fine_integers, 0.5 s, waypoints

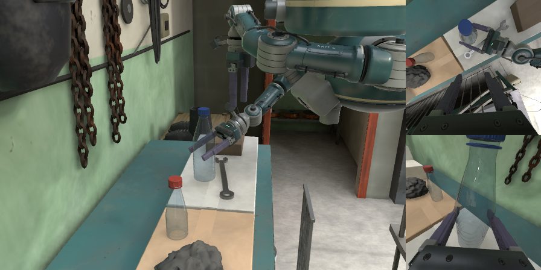R 469 -50 215, 70 61 -37, 66 -75 0, 67. L 349 -26 393, 0 0 -100, -39 -92 0, 54. Camera 286 1020 665, 15 -93 -34, -99 -15 -1
46941,-4972,21479,-21705,-8152,-14676,6670,34880,-2579,39319,-30762,6291,8,5441

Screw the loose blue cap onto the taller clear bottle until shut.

50733,-6263,19337,-21156,-9052,-14271,6025,34881,-2576,39310,-30765,6288,16,5441
